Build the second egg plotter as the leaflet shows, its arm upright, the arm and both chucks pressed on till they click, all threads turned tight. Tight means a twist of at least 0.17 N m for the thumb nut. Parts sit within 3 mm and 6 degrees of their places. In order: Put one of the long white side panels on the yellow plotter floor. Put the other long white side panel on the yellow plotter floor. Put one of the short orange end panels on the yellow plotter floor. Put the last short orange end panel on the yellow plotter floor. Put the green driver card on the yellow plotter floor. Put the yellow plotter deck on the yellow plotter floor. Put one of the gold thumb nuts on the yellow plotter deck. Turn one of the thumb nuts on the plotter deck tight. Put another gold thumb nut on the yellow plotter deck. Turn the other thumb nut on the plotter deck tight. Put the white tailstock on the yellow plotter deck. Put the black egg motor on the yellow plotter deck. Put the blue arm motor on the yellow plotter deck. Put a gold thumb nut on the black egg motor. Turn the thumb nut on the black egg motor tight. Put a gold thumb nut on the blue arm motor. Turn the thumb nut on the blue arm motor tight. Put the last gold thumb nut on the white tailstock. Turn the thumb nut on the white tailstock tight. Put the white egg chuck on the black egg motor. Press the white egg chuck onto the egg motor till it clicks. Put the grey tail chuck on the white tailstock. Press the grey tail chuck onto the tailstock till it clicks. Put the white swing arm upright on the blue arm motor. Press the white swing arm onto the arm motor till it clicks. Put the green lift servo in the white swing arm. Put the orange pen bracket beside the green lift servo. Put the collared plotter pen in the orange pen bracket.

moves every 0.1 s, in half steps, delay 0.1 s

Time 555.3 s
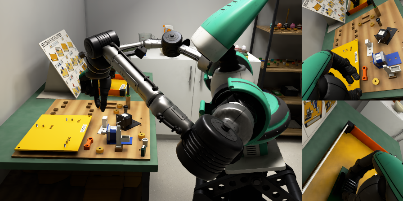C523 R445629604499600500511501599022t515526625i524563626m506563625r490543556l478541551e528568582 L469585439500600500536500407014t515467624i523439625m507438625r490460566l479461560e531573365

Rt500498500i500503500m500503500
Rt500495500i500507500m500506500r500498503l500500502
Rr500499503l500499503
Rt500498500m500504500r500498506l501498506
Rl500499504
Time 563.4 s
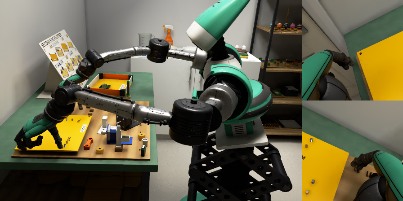C523 R421622515499598479400500506090t515495625i524599626m506599625r490540566l479540559e512576579 L422620441497598521600501509089t515505625i523401625m507401626r490460566l479461560e528579404

R501536497e498532505 L502534504
R501538497 L501538506
R501528493 L500528509
R502516490 L501516511
R501506486 L500506513
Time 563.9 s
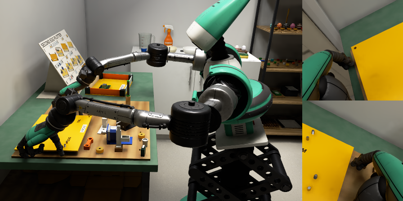C523 R421629514499598479400501506090t515495625i524599626m506599625r490540566l479540559e511581579 L422628442498598521600501509089t515505625i523401625m507401626r490460566l479461560e528581404

R501502486 L500502513
R501500488 L499500512
R502498490 L501498511
R502494492498498501500t503499500i501500499 L500492509t503501500i502500500
R502486492t504499500i502501499 L499484507t504501500
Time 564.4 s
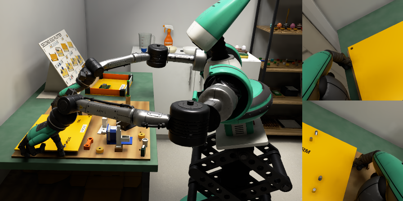C523 R421630513499598480400500507089t512495624i522599626m506599625r490540566l479540559e511582577 L422629444498598521600501509089t512505624i521401625m507401626r490460566l479461560e527581404

R501474493t506499500i503501499 L499472507t505501500i503500500
R503462494 L501462506t506501500i504500500
R505464493t507499500i504501500 L503462505t507501500
R505472493 L503472505i504500500
R502484492t508499500 L501484506t507502500
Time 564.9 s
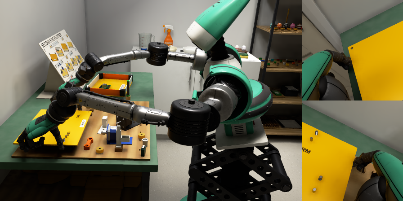C523 R421624513499598479400500507090t512495624i522599625m506599625r490540566l479540559e511579577 L422623444497598521600501510089t512505624i522401625m507401626r490460566l479461560e527580404

Rt508499500i504500500 Lt508502500i504500501
Rt509499500
Ri504500500 Lt508502500
Rt509499500 Lt508502500i504501500
R504494491t509499500 L500492509t509502500
R504492491 L500490509
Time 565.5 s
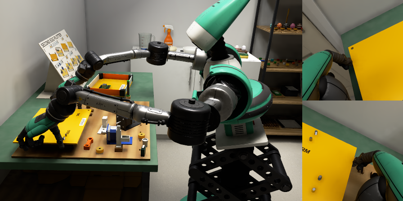C523 R421623513499598479400500506090t513495624i523599625m506599625r490540566l479540559e511579577 L422622444498598520600501510090t513506624i523401626m507401626r490460566l479461560e527580404

R504486491t510499501i504501501 L500486509i504500499
R503482489 L502480508t509501500i504500499
R503474489t510499500 L502472508
R505468488t506499500i502501500 L501466511t509501500
R506460490t503507501i500498500m500496500r500500499l500500499 L501458511i504500500
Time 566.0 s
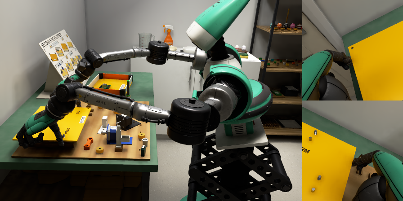C523 R420620513499598479400500506090t514494625i524599626m506599625r490540566l479540559e511577577 L422619443498598520600501510090t514506624i524401625m507401626r490460566l479461560e527579404

R506454490t502514502i499494501m500492500r500500497l500500497 L501452511t509501500e497484506
R507446492t503517502i500492501m500491500 L502444512e497480506
R507438496t504513501m500495500r500500497 L503438514e495478507
R510432502t504504500i502495500m500501500r500500497l501501498 L506434520
R513432511500498500500t504497500i503498500m500504500l501501498 L506430528i502499501
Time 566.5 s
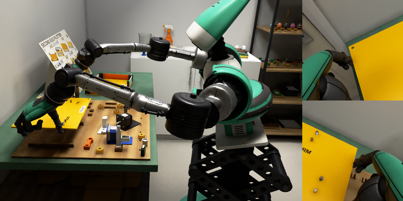C523 R421609514499598479400500507072t511507626i521597626m506591625r490540563l479540557e512573576 L422608444498598521600500509090t516506624i525401625m507401626r490460566l479461560e526576405

R518436522500500500500t504494500i503499500m500505500r500500497l500501498 L510434540502504499500
R523444535t504493500i503500500m500504500r500501498l500500498 L514442552t507500500
R525454548498500501500t504493500m500503500l500500499 L518452563i501499500
R528466557i503501500r500501500l500500501 L519462574500502500500
R529474564t504494499r500501502l500499502 L522472579
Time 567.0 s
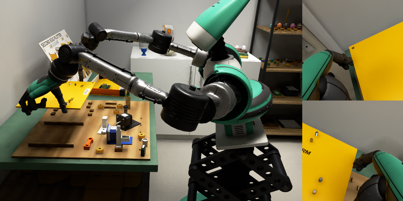C523 R424595522498598480400500508079t511503626i520596626m506597625r490540560l479541554e514566584 L425594453498598521600500508090t515506624i525401626m507401626r490460566l479461560e524571408

R530480566500500500500i503502500m500501500 L522480581500502500500i501500499e486478516
R530484566r500500503l500499502 L522484581e490478515
R530488566m500501500 L523486583503502501500i501499499e487474518
R529490568t504495500l501500502 L525490582502502499500
R529492568499500498500r499500501 L523492583500502500500i501498499
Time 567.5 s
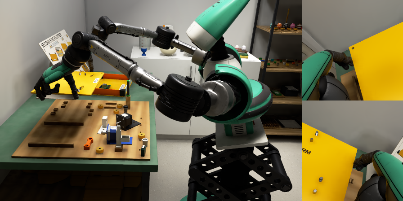C523 R431592540497598480401499510082t511500625i520597626m506598625r491541563l478539556e519564602 L430590471498598521600501506090t515506624i524402625m507401626r490460566l479461560e521566411

R529494568 L523492583500502500500
R529494568r500500501l500500501 L523492583i501498500
R529494568t505499500i503500500m500499500 L525494582503502501500t508499500
R529494568498500501500t505500500i503499500r500500499l500500499 L525494582e480476531
R528494566t505501500r500500498l500500498 L524494580e480472535
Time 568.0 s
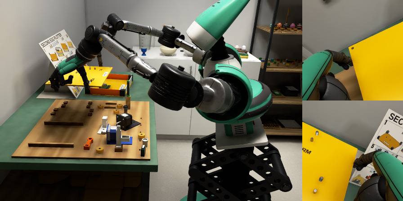C523 R437591559498598479401500511084t510499625i520598626m506598625r490541564l479539558e527566618 L436589490499598520600501504090t515506624i524401625m507401626r490460566l479461560e516562417

R528494569t504499500r500500497 L522494581500502500500e477470542
R528494569t504498500i503500500l500500498 L523494583e477474542
R528496569500500500500t504497500m500501500l500500499 L525494582e478474543
R529498568t504496500r500500501l501500500 L525496582i502500500e478474548
R529496568i503500500l501500501 L524496580t508501501
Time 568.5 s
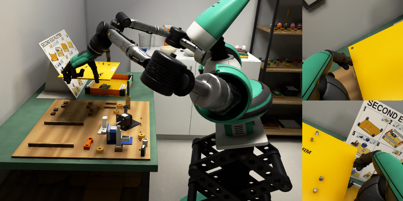C523 R444591577497598479401500512083t511500625i520598625m506597625r490541561l478539556e537569630 L441589508499598520600500503090t515505624i523400625m507401626r490460566l479461560e511556426

R529496568r500500502l501500502 L524496580502502499500
R527498567499500498500i503501500 L524496580
R527498567t504497499l500500501 L523498583
R527500567r500500501 L523498583501502502500t503498501i500501500m499501500e483478559
R528498569l500500501 L525498582t501492502i500504501m499504500r500499498l500499498e487476561
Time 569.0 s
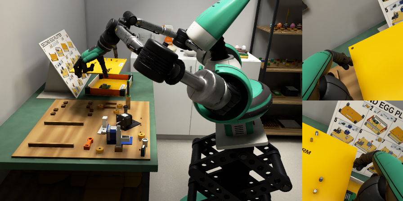C523 R450591596497598479401500514084t510499625i521598625m506598625r490541563l479539557e548572638 L447589527500598520600500502090t515506625i524401625m507401626r490460566l479461560e506551438

R529498568500500500500 L524496580t501486502i500507501m500507500r500500497l501500497e488480563
R529498568t504496500 L524498580t502485502i501507501m500507500l501499497e488486563
R527502567500500500500r500500501 L524500580502502499500t503490501m500504500r500500497l501499497e489488565
R526502570 L524500580t503498500i502502501m500499500r500500497e493488565
R528502569498500501500 L526502579501504502500t503503499i502500500m500497500l500500498
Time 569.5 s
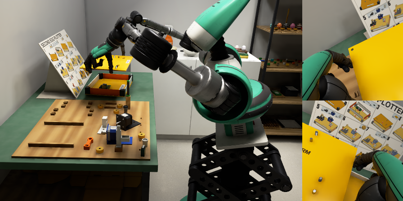C523 R457591614497598479401500515085t511498625i521598625m506598625r490541564l479539558e558575644 L453590546500598520600500501071t512493627i521405626m506408626r490460563l479460557e503547454

R528504569 L526504579t503506499i502499500m500496500r500500497l500500498
R528506569500500500500 L526506579t503507499i502498500m500497500r500499498l500500498
R527512567500502500500 L525512577503504501500m500497500
R527518563 L523518574t503506500i503497500r500499501l500500501e499504562
R523528556 L519526567503504501500t503506500m500498500r500500502l500500502e501504558
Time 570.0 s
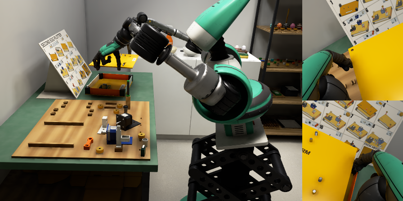C523 R464594632497598479401500516086t511497625i521597626m506598625r490541565l479539558e567579647 L458592564500598520600500500078t512497625i521404626m506404626r490459559l479460553e501546470

R521540548500500500500 L519538558r500500503l500500503
R517552536 L515552546502504499500t503504499
R512562523500500500500 L511560533t503499500i502500500m500502500
R506564511 L507564521t503494501i502503500m500504500r499499499l500500499
R504564503 L507564512501502502500t503495501r500500497l500499498e492518515
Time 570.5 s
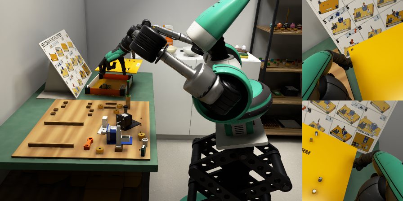C523 R468605645496598479402500518086t511497625i521597625m506598625r490541565l479539558e575583649 L462603576501598520600500498082t512500625i521403626m506402626r490459562l478460556e501550481

R503558496 L506558508t503499500i502501500m500501500e496512509
R502548495 L505546504t503502500i502500500m500498500r500499497l501499498
R502532495 L505534504t503503500i502499500r500499499l501500499
R501520493 L502520504t503504500m500498500r500500501l501501500
R501510493 L502510504i503499500m500498500r500501502l500501502
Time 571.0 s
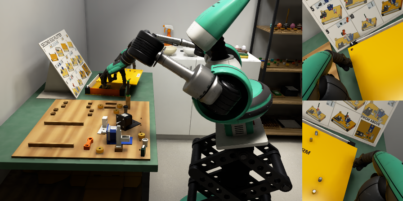C523 R469619646496598479402500518086t511497625i521597625m506598625r490541565l479539558e578585649 L463617578500598520600500498080t512499626i521404626m506404626r490458559l479459554e499554483

Lt503504499i503499500r500501503l500501502
Li503498500l500501502
Lt503502500i503499500
Lt503502500
R499496494 Lt503503500
R493498495 L496496505t503502500r500500501
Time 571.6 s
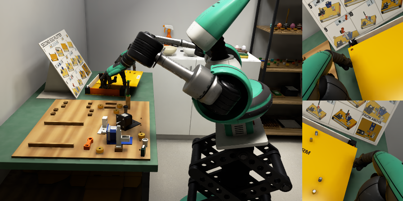C523 R469620646496598479402500518086t511497625i521597625m506598625r490541565l479539558e578586649 L463619577500598520600500498083t512501625i521403626m506402626r490460562l479461556e498555483

R484498495 L487498505t503501500m500501500
R470500495 L473500505t503500500r500499500
R461500496e463492495 L464502505t503499500i502500500r499499499l500499499
R459502495 L461500507r499499498
R460500496500500500500 L461500507t503502500i502500500
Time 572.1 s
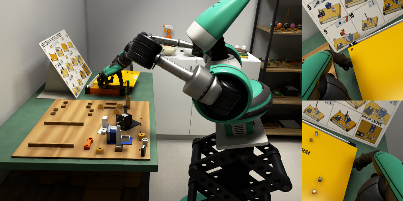C523 R464621646496598479402500518086t511497625i521597625m506598625r490541565l479539558e573585649 L458620578501598520600500498082t512500625i521403626m506403626r490459562l479460556e498557484

R464502496 L465500507t503503500i502499500
R468502494 L472500506m500499500r500500501
R477500494 L480500506t503503500r500501502l501501501
R486498494 L489500506
L496496505t503502500l501501501
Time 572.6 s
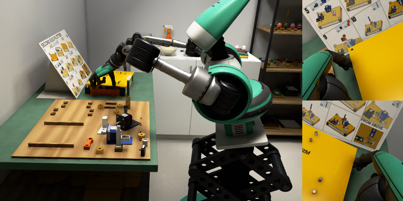C523 R456622647497598479402500518086t511497625i521597625m506598625r490541565l479539558e565585647 L449621579501598520600500498083t512501625i521403626m506402626r490459562l478460556e496560486

L500496504t503498500i503501500m500502500
Lt503495500i503502500m500503500r500499498l500499498
Lr500500497
Lt503499500i502501500m500501500
R499498494 L502496504502502499500t503502500i502500500m500499500r500499498l500499498
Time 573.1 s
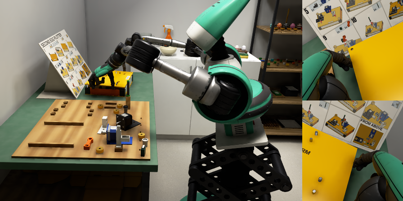C523 R455622647496598479402500519086t511497625i521597625m506598625r490541565l479539558e564585647 L448621579501598520600500498079t512498625i521403626m506404626r490459561l478460555e496561486

R499500494 L502500504t503504500i502499500m500498500r500499499l500500499
R498504492 L502504504t503504500r500499501l501500501
R498506492 L502508504m500498500r500500502l501501502
R501506493 L502506504t503503500r500501503l501501502
Lt503503500i503499500l500501502
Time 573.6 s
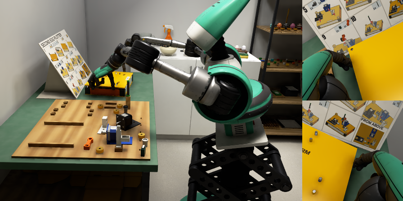C523 R455623647496598479402500519086t511497625i521597625m506598625r490541565l479539558e564585647 L448622579501598520600499497083t512501625i521403626m506403626r490458560l479460555e496562486

R501498493 Lr500501502
Ll500500502
hold
Lt503500500i502500500m500501500
R499498494 L505498504r500499499l500500499
R499500494 L505500504r500499498l500500498
R501504493 L505504504e505496504
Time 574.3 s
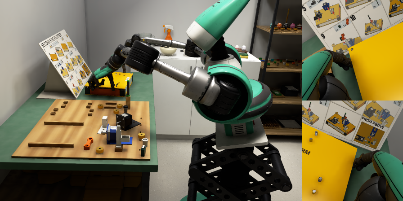C523 R455624647496598480402500519086t511497625i521597625m506598625r490541565l479539558e564585647 L448623579501598520600499497082t512500625i521403626m506403626r490460563l479461558e496562486

R501508493 L502506504t503502500i502499500m500499500
R501508493 L502504504t503503500r500500501l501500500
L502504504l501500501
R500502491
Lt503500500m500501500
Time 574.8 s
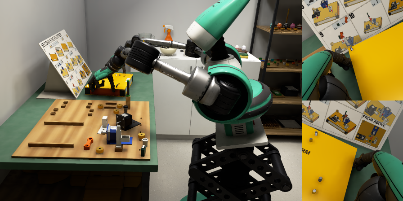C523 R455626647496598479402500519086t511497625i521597625m506598625r490541565l479539558e564586647 L448625579501598521600499497084t512502625i521403626m506402626r490459562l479461556e496562487

Lt503497500i502501500m500502500r500500499l500500499
R499500494 Lr500500498l500499498
Lr500500497
Lt503501500i502500500m500499500r500500498
R500500496 L503498501t503502500i502499500r499500500
R500500500 L503498496t503503500m500498500r500500501l500500501
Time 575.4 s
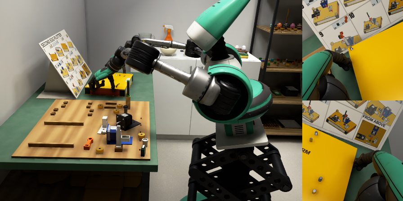C523 R455626647496598479402500519086t511497625i521598625m506598625r490541565l479539558e564586647 L448625579501598521600500497082t512501625i521403626m506403626r490459560l479460555e496562487

R501498506 L502496490r500500502l500501502
R502492512 L499492485i502499500r500500502
R503478514t502508501i501495501m500494500 L498478483t501495500i501505500m500505499
R502458512t501516501i500491501m500490500r500500498l500500498 L499460485t500486501i500509501m500509500r500500499l501500499
R502452508t501523500i500488501m500487499r500500497 L501450488t500501500i500500499m500501500r500501504l501500503
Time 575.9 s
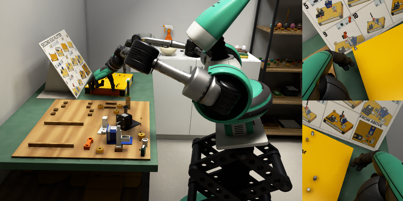C523 R455624650496598479402500518081t515499625i524596626m506595625r490541565l479539558e564586647 L448622576501598521600500497081t515500625i523405626m506404625r490459562l478461557e496561484

R501458506t500497499i500499499m500499500r500499502l500500501 L501456493t500500499i500502499m500503500
R502472504t500496499i500498499m500497500 L500472496t500497499i500506499m500507500
Rt500498499i500494499m500494500 L499488498i500512500m500512500l500500501
Rt500508499i500489500m500488500 L500496500t500491499i500513500m500512500
Rt500510500i500488500m500488500 Lt500490500i500512500m500512500
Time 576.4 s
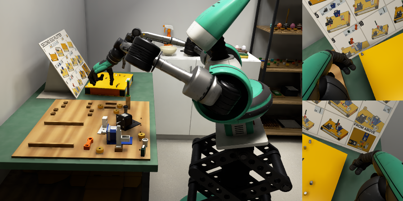C523 R455616651496598479402500518062t515508625i523585625m506584625r490540566l479539559e563584647 L448615575501598521600500497062t515493625i523415625m506416625r490460566l479461560e496558481

R500498500t500509500i500495500m500495500 Lt500490500i500505500m500505500
Rt500503500i500495500m500496500 Lt500497500i500505500m500505500
Rt500503500 Lt500497500
Rt500502500 Lt500500499i500501500m500501500
Rt501512498i500494499m500494499r500501498l500500499 Lt500490499i500504500m500505499r500500498l500500499
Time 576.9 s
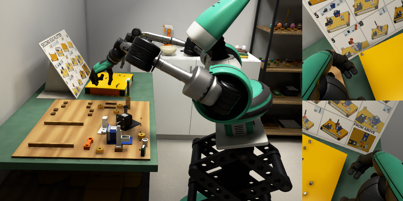C523 R455616651496598479402500518043t515517625i523575626m506575625r490540566l479539559e563584646 L448615575501598521600500497043t515484625i523425625m506425625r490460566l479461560e496558481

R502498499t500502500i500499500m501500500r499500500l500500501 L500498500t500498500i501500500m500501500r500499500l501500500
R502486499m500501500 L502488499500498500500t500495500i500503500m500503500l500500499
R504470500502502499500t499495501r500500501 L502474499500494500500t500502500i500499500m500498500r500500501l500500501
R512442498 L502454499498488501500i500499500m500498500
R524422494504504500500 L500446500496480500500
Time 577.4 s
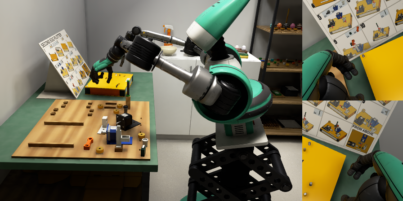C523 R456612651497598480402500519039t515520625i523574626m506574625r490540566l478539560e563583646 L448611575501598521600500499037t515479624i524427625m506427625r490460566l479461559e497557482

R539412493506506499500 L503450501495474498500
R554416492508508498500 L504464503495472498500
R567426489510510497500 L503480501496478500500
R578436488510510497500 L500490500496484500500
R587448485510510497500
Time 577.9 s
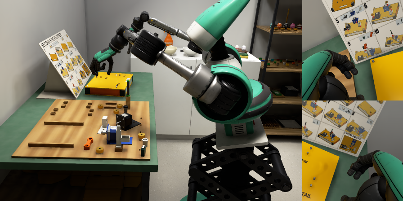C523 R468593649496599486403500525040t515519625i523574626m506574625r490540566l478539560e569579648 L448602575497599517598499519040t515480624i524426625m506426625r490460566l478461560e500554489

R594460484512510496500
R595472486511510494500
R592482485511510494500
R579492487509510495500
R566502488509510495500
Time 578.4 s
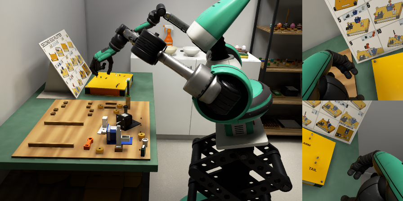C523 R490585646498600496406499534040t515519625i523574626m506574625r490540566l478539560e584581649 L448602575497599516598499521040t515480624i524426625m506426625r490460566l478461560e501554491

R543506491506508494500
R524506494504504495500
hold
hold
R502500499
hold
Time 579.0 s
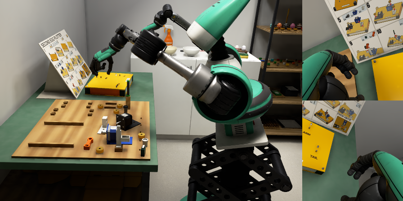C523 R498586644500600500408500538040t515519625i523574626m506574625r490540566l478539560e591582649 L448602575497599516598499521040t515480624i524426625m506426625r490460566l478461560e501554490

hold
hold
hold
R499500498 L499500498
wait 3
B501498500
B502491500
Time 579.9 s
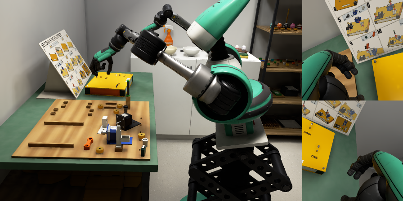C523 R498586644500600500407500538040t515519625i523574626m506574625r490540566l478539560e591582649 L448602575497599516598499521040t515480624i524426625m506426625r490460566l478461560e501554490

B504482500
B506471500
B509462500
B511453500
B513446500
